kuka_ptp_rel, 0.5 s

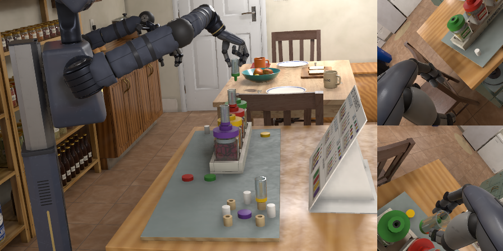R joints 110 3 -95 66 75 -81 71, 646 46 317, 0 0 -100, 99 -12 0, 22, tips 15 28 124, 25 66 125, 6 66 125, -10 43 56, -22 42 51. L joints 136 87 -119 103 111 -72 -24, 461 412 285, 1 0 -100, -76 64 -1, 56, tips 16 -11 124, 23 -82 126, 6 -82 125, -10 -40 66, -21 -39 59. Torso joints 674. Base. Camera 29 -1897 669, 20 94 -28, 97 -23 -8

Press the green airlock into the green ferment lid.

R: PTP_REL {A1 -7.73, A2 -6.09, A3 0.49, A4 -4.96, A5 -7.13, A6 1.98, A7 2.64}
R: GRIP(7.8)
L: PTP_REL {A1 0.08, A2 0.12, A3 0.08, A4 -0.07, A5 0.06, A6 -0.18, A7 -0.11}
L: GRIP(55.6)
